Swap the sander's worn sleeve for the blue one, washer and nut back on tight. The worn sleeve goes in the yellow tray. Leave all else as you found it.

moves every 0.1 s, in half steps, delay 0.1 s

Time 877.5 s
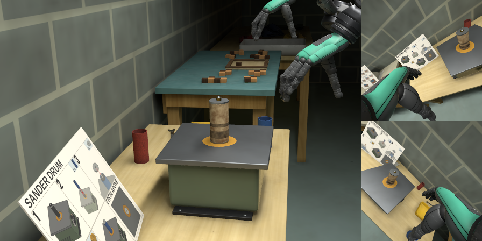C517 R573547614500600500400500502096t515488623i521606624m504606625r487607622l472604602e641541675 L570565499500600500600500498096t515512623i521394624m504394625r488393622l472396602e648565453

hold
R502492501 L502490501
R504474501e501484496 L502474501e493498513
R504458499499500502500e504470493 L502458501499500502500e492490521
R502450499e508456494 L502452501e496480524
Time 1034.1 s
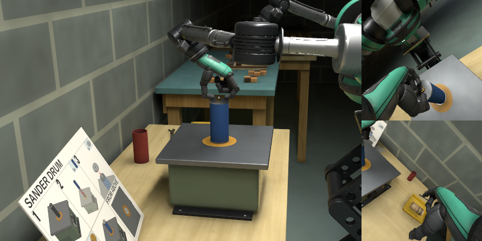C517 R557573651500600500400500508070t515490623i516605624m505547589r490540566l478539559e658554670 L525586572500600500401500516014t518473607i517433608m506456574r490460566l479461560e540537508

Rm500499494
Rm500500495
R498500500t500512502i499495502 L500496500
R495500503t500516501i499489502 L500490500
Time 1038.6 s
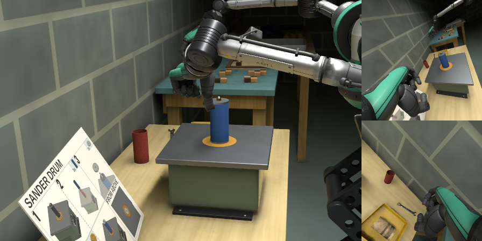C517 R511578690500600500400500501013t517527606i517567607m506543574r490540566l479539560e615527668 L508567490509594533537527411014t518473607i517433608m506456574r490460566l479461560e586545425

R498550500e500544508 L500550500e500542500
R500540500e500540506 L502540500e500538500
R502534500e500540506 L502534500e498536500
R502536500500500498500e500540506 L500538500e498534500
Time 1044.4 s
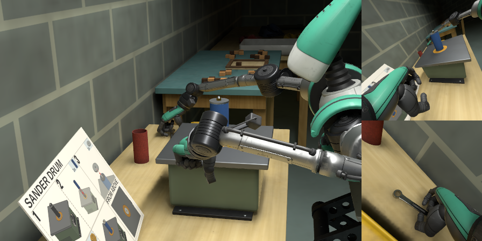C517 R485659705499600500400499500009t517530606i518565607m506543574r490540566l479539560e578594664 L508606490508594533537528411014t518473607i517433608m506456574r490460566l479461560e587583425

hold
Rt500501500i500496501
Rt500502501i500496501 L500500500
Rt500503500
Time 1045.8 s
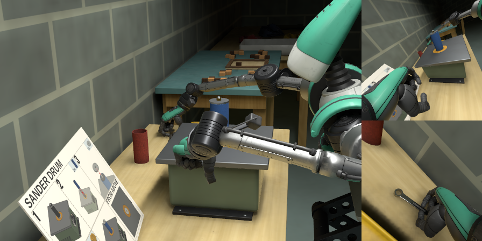C517 R485659705499600500400499500002t517534606i519558607m506543569r490540562l479540556e579594664 L508606490508594533537528411014t518473607i517433608m506456574r490460566l479461560e587583425

hold
Rl501498499
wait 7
R502502501
R502494501
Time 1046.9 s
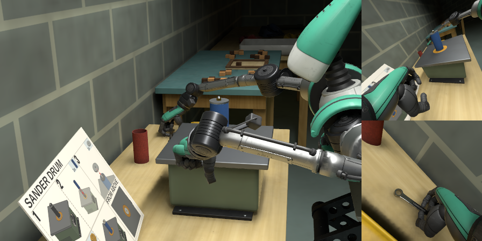C517 R485659705499600500400499500001t518534606i518558607m506543568r490541561l479538554e579594664 L508606490508594533537528411014t518473607i517433608m506456574r490460566l479461560e587583425

R502486501
R502480501
R500478500
R500482500
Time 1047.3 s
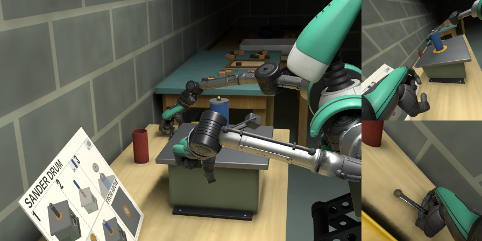C517 R485657705500600500400500500001t518534606i518558608m506543568r490541561l479538554e579593664 L508606490508594533537528411014t518473607i517433608m506456574r490460566l479461560e587583426

R500488500
hold
hold
hold
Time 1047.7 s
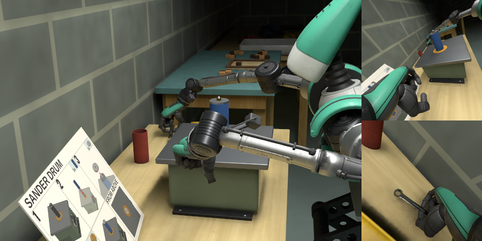C517 R485655705500600500400500500001t518534606i518558608m506543568r490541561l479538554e579591664 L508606490508594533537528411014t518473607i517433608m506456574r490460566l479461560e587583425

R504488499
R505474497
R507450496
R509434494
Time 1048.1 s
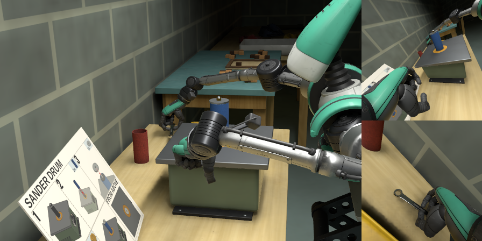C517 R486652704500600500400500500001t518534606i518558608m506543568r490541561l479538554e581590665 L508606490508594533537528411014t518473607i517433608m506456574r490460566l479461560e587583425

R515424494
R520426491
R535434483
R549444475
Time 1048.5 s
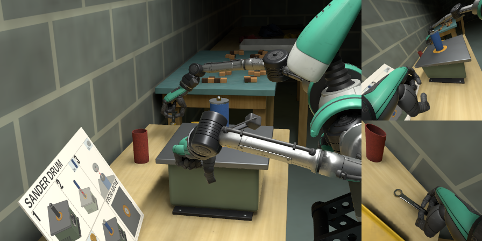C517 R489637703500600500400500500001t518534606i518558608m506543568r490541561l479538554e587582668 L508606490508594533537528411014t518473607i517433608m506456574r490460566l479461560e587583425

R570464466
R582480459
R590494455
R591496452
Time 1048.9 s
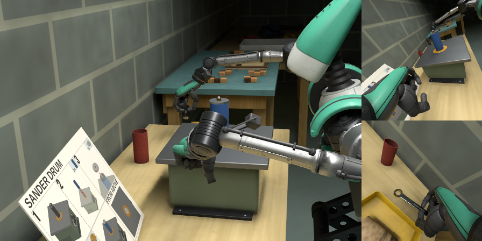C517 R503631696499600500400499500001t518534606i518558608m506543568r490541561l479538554e605575674 L508606490508594533537528411014t518473607i517433608m506456574r490460566l479461560e587583426

R593500452
R591498451
R591498451
R589498451e575616494
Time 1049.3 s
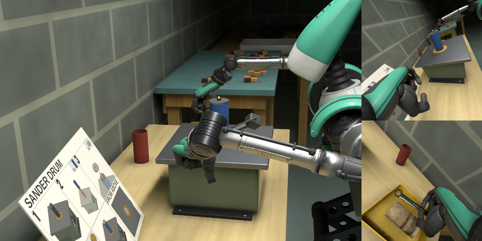C517 R521630686499600500400499500001t518534606i518558608m506543568r490541561l479538554e627584678 L508606490508594533537528411014t518473607i517433608m506456574r490460566l479461560e587583425

R585500454e562620484
R577500460e546604478
R559496471e532568480
R541498482499500496500
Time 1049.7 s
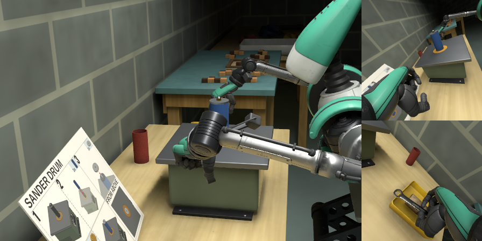C517 R537630677498600500400498500001t518534606i518558608m506543568r490541561l479538554e640607675 L508606490508594533537528411014t518473607i517433608m506456574r490460566l479461560e587584426

R520500491
hold
hold
hold
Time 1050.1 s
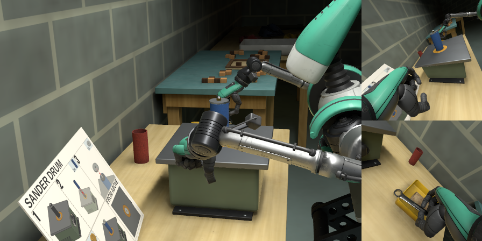C517 R541630675500600500400500500001t518534606i518558608m506543568r490541561l479538554e643613673 L508606490508594533537528411014t518473607i517433608m506456574r490460566l479461560e587584426

hold
R502494500 L502494500e500492500
R502482500e500496498 L502482500e502480500
R502466500500500502500e499482496 L504466499500500502500e503464497
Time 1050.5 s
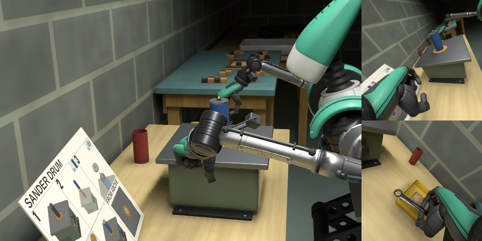C517 R541629675500600500400500500001t518534606i518558608m506543568r490541561l479538554e643612673 L508605490509594533537528411014t518473607i517433608m506456574r490460566l479461560e587584426

R502452500e501464496 L504454499e503454497
R502440500500500502500e503446497 L504442499500500502500e503448495
R504436499e502440500 L504438499e499448496
R502444500e504440499 L500444500e500450498
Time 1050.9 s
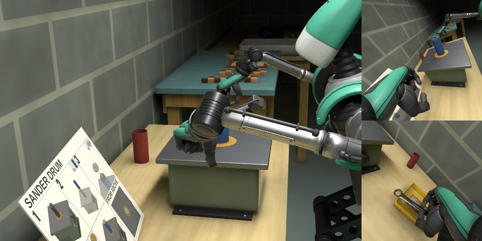C517 R541619675499600500400499500001t518534606i518558608m506543568r490541561l479538554e642606672 L509595490507594533536529411014t518473607i517433608m506456574r490460566l479461560e588575425

R500452500e506442499 L498454500e500454498
R499454502e506442499 L498456500e500454498
R500452500e506442499 L500454500e500454498
R502456500e508442498 L502456500e500454498
